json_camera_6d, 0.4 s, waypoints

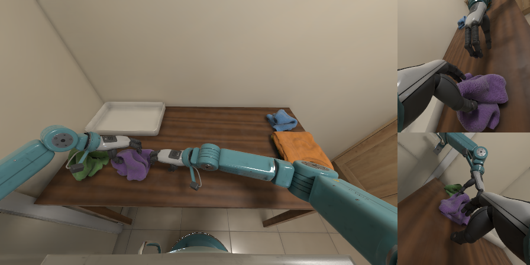R -148 134 536, -45 49 74, -85 -49 -20, 57, tips 15 11 124, 21 83 125, 4 83 125. L -285 97 547, 4 64 77, -80 49 -36, 62, tips 15 -9 124, 21 -85 125, 4 -86 125. Base. Head 0 49. Camera 1353, 0 -66 -75
{"right": {"position": [-0.148, 0.134, 0.536], "rotation": [-0.268, 0.722, -0.638, -0.850, -0.489, -0.197], "gripper": 0.057, "thumb": [0.015, 0.011, 0.124], "index": [0.021, 0.083, 0.125], "middle": [0.004, 0.083, 0.125]}, "left": {"position": [-0.285, 0.097, 0.547], "rotation": [0.605, 0.598, -0.526, -0.795, 0.488, -0.360], "gripper": 0.062, "thumb": [0.015, -0.009, 0.124], "index": [0.021, -0.085, 0.125], "middle": [0.004, -0.086, 0.125]}, "base": [0.000, 0.000, 0.000], "head": [-0.001, 0.849]}

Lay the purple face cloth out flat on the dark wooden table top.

{"right": {"position": [-0.148, 0.134, 0.536], "rotation": [-0.268, 0.722, -0.638, -0.850, -0.489, -0.197], "gripper": 0.057, "thumb": [0.015, 0.010, 0.124], "index": [0.021, 0.083, 0.125], "middle": [0.004, 0.084, 0.125]}, "left": {"position": [-0.284, 0.097, 0.547], "rotation": [0.605, 0.598, -0.526, -0.795, 0.488, -0.360], "gripper": 0.055, "thumb": [0.015, -0.014, 0.124], "index": [0.021, -0.082, 0.125], "middle": [0.004, -0.084, 0.125]}, "base": [0.000, 0.000, 0.000], "head": [0.001, 0.850]}
